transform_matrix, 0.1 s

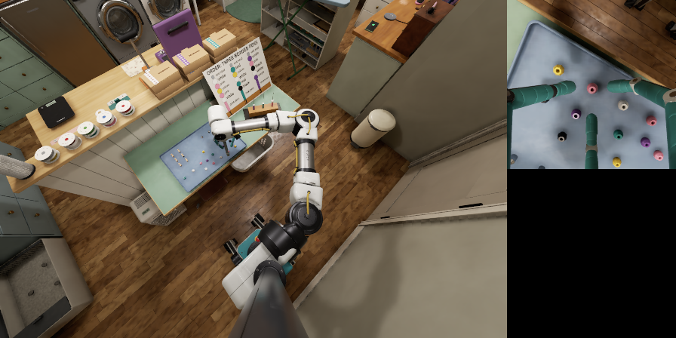R 584 -241 48, 0 0 -100, -2 100 0, 46, tips 0 -29 199, 25 15 200, -25 15 200. Base. Camera 130 -45 950, 27 -24 -93, -66 -75 0
matrix: -1.000 -0.021 0.000 0.584 -0.021 1.000 -0.001 -0.241 0.000 -0.001 -1.000 0.048; gripper: 0.046; thumb: 0.000 -0.029 0.199; index: 0.025 0.015 0.200; middle: -0.025 0.015 0.200
base: 0.000 0.000 0.000

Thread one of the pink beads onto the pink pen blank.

matrix: -1.000 -0.021 0.000 0.582 -0.021 1.000 -0.001 -0.241 0.000 -0.001 -1.000 0.035; gripper: 0.028; thumb: 0.000 -0.018 0.199; index: 0.015 0.009 0.200; middle: -0.015 0.009 0.200
